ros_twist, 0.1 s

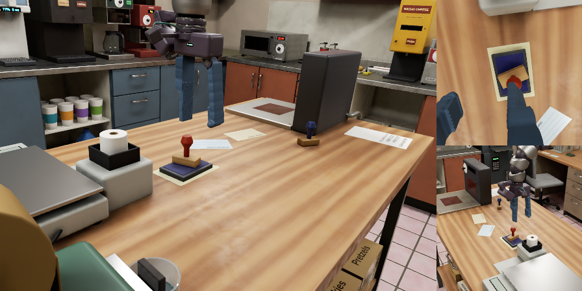R 608 -348 144, 0 -1 -100, 97 -25 1, 70. Camera 267 313 361, 34 -87 -36, -92 -39 7

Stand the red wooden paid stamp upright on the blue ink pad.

twist: {linear: {x: -0.053, y: 0.031, z: 0.052}, angular: {x: 0.00, y: 0.00, z: 0.00}}
gripper: {position: 0.070}
